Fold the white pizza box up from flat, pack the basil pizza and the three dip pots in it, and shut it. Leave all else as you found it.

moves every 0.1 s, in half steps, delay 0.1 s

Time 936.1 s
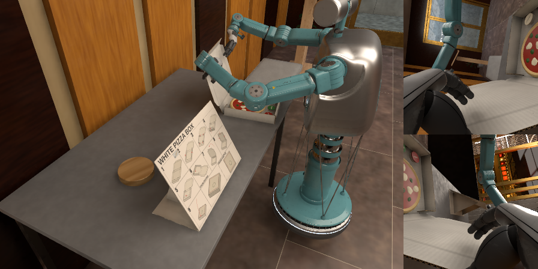C536 R529661663444577468519475405073t516503624i521590626m504590625e613643681 L508661601473577558429524434075t515499624i521409626m504409626e551648514

R490500496502508500500 L493500512498498500500t499496501
R488500493504514498500t499502500 L491500518496494500500t499495501
R490500491504518498500 L493500520496490500500
R493498484506522496500 L501496520494484500500
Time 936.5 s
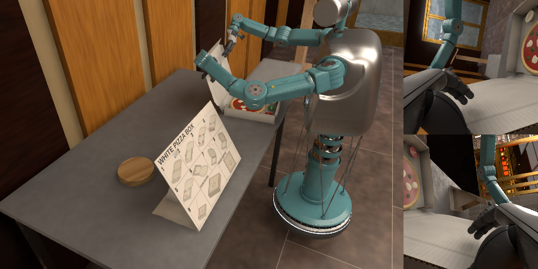C536 R527662663443578474512476404075t516500624i521590626m504590625e614646682 L507662604471578555431523431076t516500624i521409626m504409626e551647516

R499496478508528494500t498506501 L513494517492476500500t499493501
R505492472506530494500t498507501 L521492517492468500500t498490501
R507490470504532496500t498507501i500502500 L525492519494468498500t498487501
R504490468500532496500t499511501i500499500m500498500e525516521 L523490521498468496500t499489502i500502500m500501500
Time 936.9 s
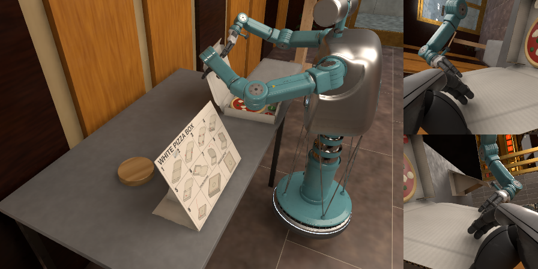C536 R528661661443581490490481402080t516495624i521590626m505590625e620651687 L508661605461581543446518418081t516505623i521409626m505409626e551646511

R502490464496534496500t500518501i500495500m499497500 L523490523500466494500t500483502i499506500m499503500
R502490464494534496500t500525501i500490500m499495500 L525488525502466494500t501477501i499510500m499505499e500482490
R502488466494534496500t500524501m500495500 L525486525504466494500t501474502i499509500e500480494
R501488470492532496500t499503501i500505500m500503500 L523486523506466492500t501479501i500505500e498484500
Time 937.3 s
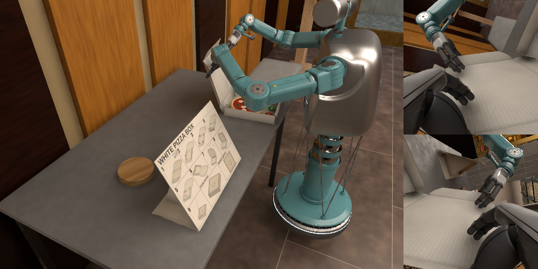C536 R529659657444583502466480408068t515503624i521584626m504587625e625653691 L511659607455583533469520407071t514501624i521417626m504413625e552643508

R501488472490532496500 L519488521507466490500t501499501i501491500m500495501
R501492478490526496500 L513490517506474492500t502501500m500495501
R501494486t502505501 Lt504501500
Rt504508501 L506496506t505497500m500497500
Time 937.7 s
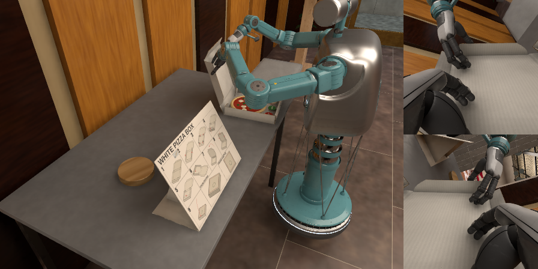C536 R529657654448585508448475418078t511497624i521591626m505589625e625654691 L514658610454585526489524403075t512501624i521411626m505412625e551641509

Rt506509501m499503500 Lt506494500m499496500
R498498496500502500500t506510501 Lt506493501m499495500
Rt507511501 Lt506492501
Rt507511501 Lt506492501m499495501
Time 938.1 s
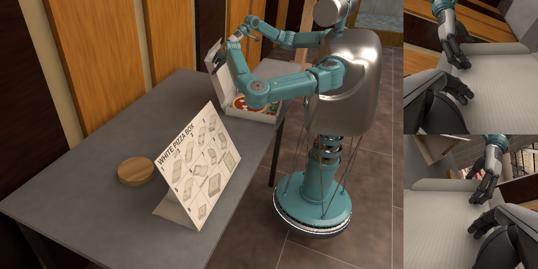C536 R529657653448585508447475419078t512498624i521591626m505590625e625654691 L514658610454585526489524404076t513501624i521409626m505411625e551641509

R510496492494496504500t508512501 L512496499508504500500t507492501i500499500m499494501
R527494489485488511500t508512501 L528492491520514499500
R541490486479480517500t507511501i500502499m499505500 L541490484526520499500t507492501i500498500m499494500
R545488484477478519500t506511501m500503500 L543488484530522499500m500498499
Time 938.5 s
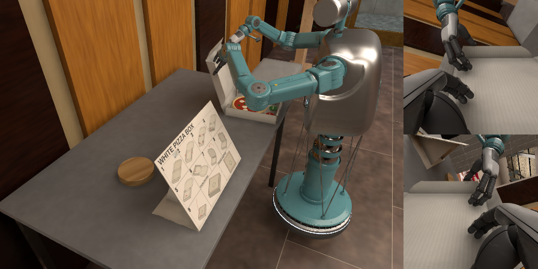C536 R533656653443582500454468417078t515499624i521591626m504592625e630658693 L517657609456582536483532407080t516502624i521409626m504405626e554645502

R545490484477478519500i500503499 L543490484532524498500t504492502i500498500m500500499
R545492484477476519500t505511502i500502500 L543492484532524498500m501502500
R545494484475476519500t505510502i500502500m500501500 L543494484530524499500i500498500m501501500
R543494484475476519500 L541496486530524499500
